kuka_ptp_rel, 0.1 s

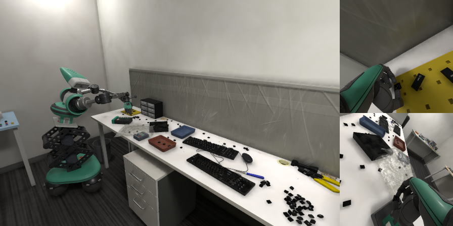R joints 133 51 -117 96 82 -111 142, 551 -347 87, 1 1 -100, -24 -97 -1, 4, tips 18 34 106, 18 60 107, 7 45 65, -10 43 57, -22 41 52. L joints 118 15 -116 67 69 -61 82, 732 80 9, 2 -1 -100, -95 -33 -1, 10, tips 18 -29 106, 18 -64 108, 6 -43 74, -10 -40 66, -21 -39 60. Torso joints 108. Base. Camera -151 -1979 702, 56 76 -33, 80 -60 -1

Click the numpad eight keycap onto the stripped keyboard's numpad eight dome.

R: GRIP(0.0)
L: PTP_REL {A1 -0.03, A2 0.12, A3 -0.04, A4 0.24, A5 -0.13, A6 0.02, A7 0.19}
L: GRIP(9.7)
